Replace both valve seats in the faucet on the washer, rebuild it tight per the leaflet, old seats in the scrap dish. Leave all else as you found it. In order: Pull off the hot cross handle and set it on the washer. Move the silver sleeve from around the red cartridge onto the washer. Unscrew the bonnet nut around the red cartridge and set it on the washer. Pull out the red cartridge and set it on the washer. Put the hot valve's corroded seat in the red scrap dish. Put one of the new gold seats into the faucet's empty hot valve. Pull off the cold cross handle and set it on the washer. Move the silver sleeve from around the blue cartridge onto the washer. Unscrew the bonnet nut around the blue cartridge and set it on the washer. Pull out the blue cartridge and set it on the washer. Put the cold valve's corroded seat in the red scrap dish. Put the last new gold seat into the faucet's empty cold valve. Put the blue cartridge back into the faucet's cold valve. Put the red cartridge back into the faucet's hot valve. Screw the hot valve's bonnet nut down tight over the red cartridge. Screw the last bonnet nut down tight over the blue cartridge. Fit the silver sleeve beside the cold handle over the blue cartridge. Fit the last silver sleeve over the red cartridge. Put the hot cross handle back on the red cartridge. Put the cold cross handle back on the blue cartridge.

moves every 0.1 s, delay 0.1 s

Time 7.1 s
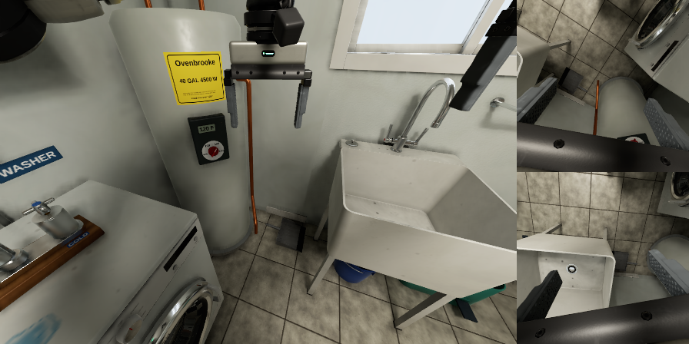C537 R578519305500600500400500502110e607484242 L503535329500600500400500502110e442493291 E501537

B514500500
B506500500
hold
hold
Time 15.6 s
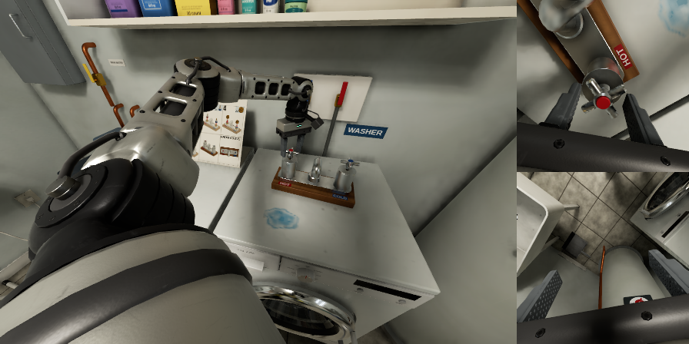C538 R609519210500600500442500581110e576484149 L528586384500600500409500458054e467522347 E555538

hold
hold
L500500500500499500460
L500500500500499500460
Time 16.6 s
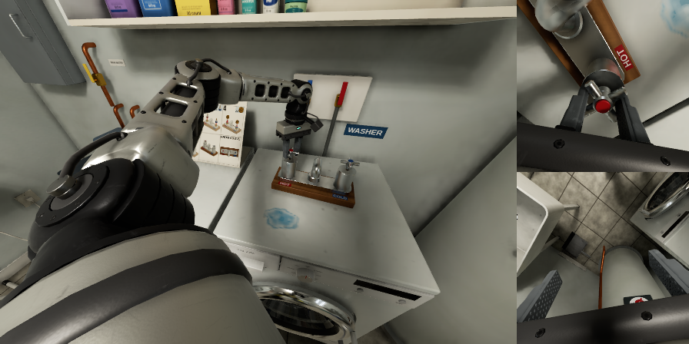C538 R609519210500600500442500581110e576484149 L528588384500600500410500457034e467522347 E555538

L500484500
L498485499500499500500
L492489495500493500500
L484493490500486500500
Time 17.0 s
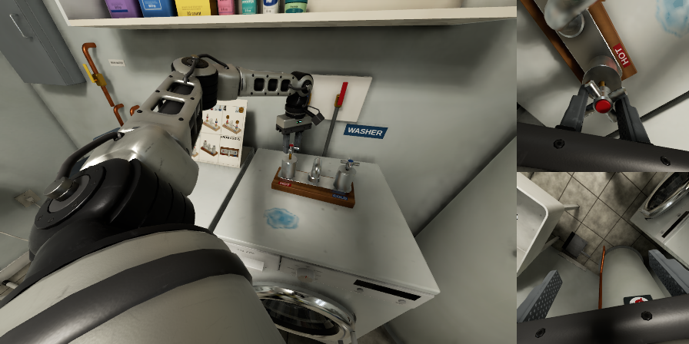C538 R609519210500600500442500581110e576484149 L528582384500600500410500455034e467521347 E555538

L473502484500483501500
L466511479499483501500
L464520479499483500500
L466526480500483500500
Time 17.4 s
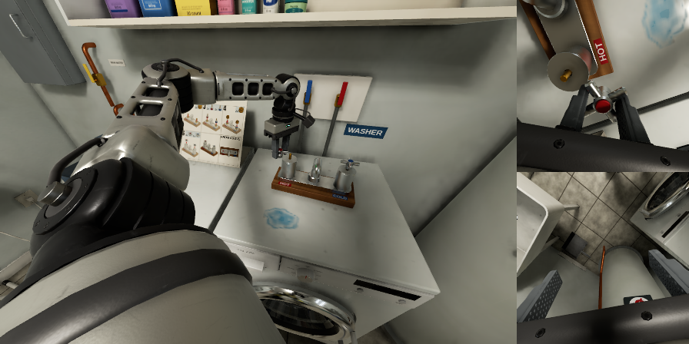C538 R609519210500600500442500581110e576484149 L515584376500600500424500435034e453523345 E555538

L470531482500483500500
L475535484500483500500
L480539487499483500500
L484541491499483500500
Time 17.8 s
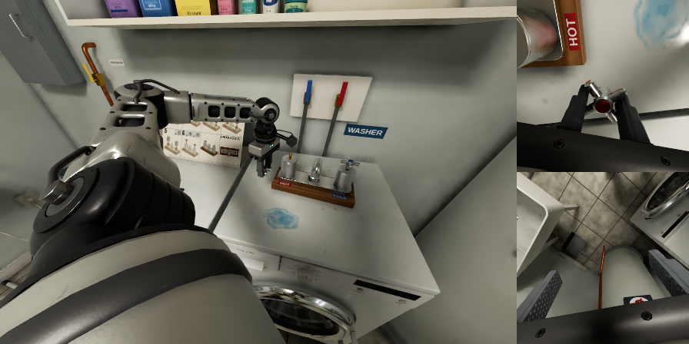C538 R609519210500600500442500581110e576484149 L503599369500600500444500417034e438531342 E555538

L490537495500483500500
L496532497500484500500
Re500500500 L499524499500490500500e504506502
L500519500e504505502
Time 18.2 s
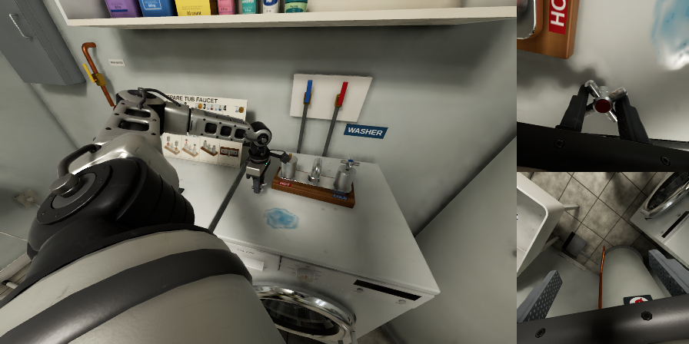C538 R609519210500600500442500581110e576484149 L500613367500600500464500407034e437534341 E555538

L499513500
L500507500
L500503500
hold
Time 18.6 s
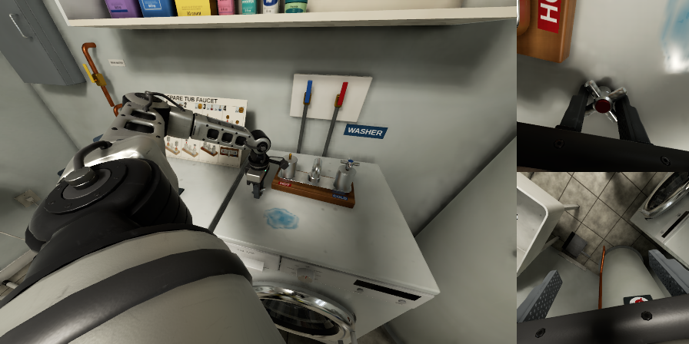C538 R609519210500600500442500581110e576484149 L499619367500600500467500406034e438536342 E555538

hold
L500501500500500500518
hold
hold
hold
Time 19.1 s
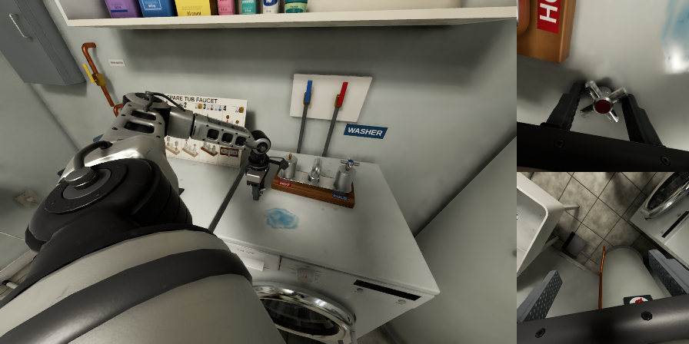C538 R609519210500600500442500581110e576484149 L499620367500600500467500406052e438536342 E555538

L500495500
L500485500
L501475500500501500500
L502469501500504500500
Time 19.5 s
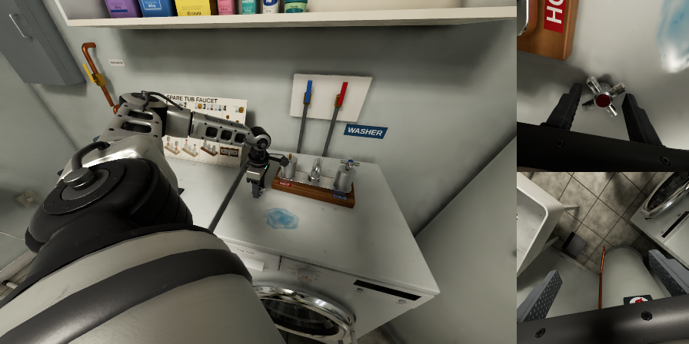C538 R609519210500600500442500581110e576484149 L499615367500600500467500406052e437535341 E555538

L505463503500506500500
L509458505500507500500
L515457509500507501522
L522460513500506501500
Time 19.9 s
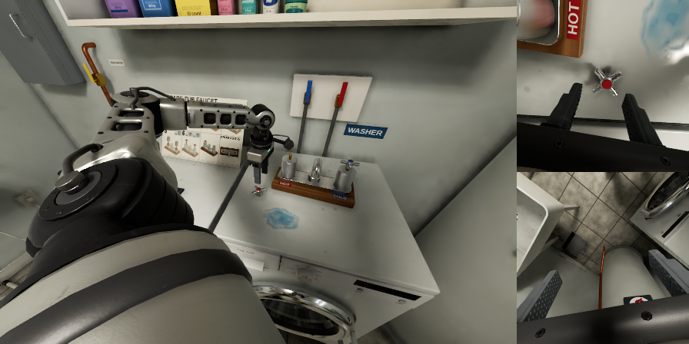C538 R609519210500600500442500581110e576484149 L502598369501600500458500409054e436534340 E555538

L529467517500506500500
L534475521500507500500e539483512
L537483523500507500500e542484510
L538490523500506500500e546487508
